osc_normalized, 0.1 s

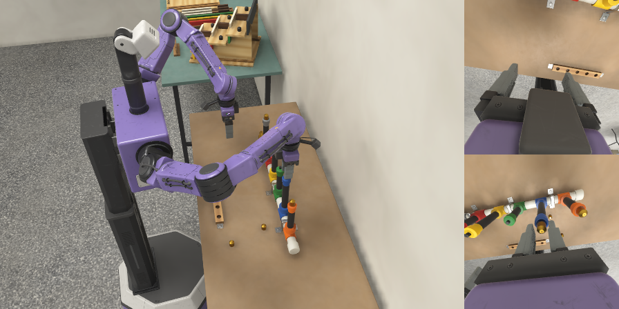R 504 -290 1070, -1 0 -100, -13 -99 0, 29. L 380 65 1020, 0 0 -100, -13 -99 0, 94. Base. Camera 93 -1251 2146, 16 71 -69, 97 -26 -4

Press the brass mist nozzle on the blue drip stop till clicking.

[-0.004, 0.002, 0.028, 0.000, 0.000, 0.000, 0.39, 0.000, 0.000, 0.000, 0.000, 0.000, 0.000, -0.99, 0.000, 0.000, 0.000]
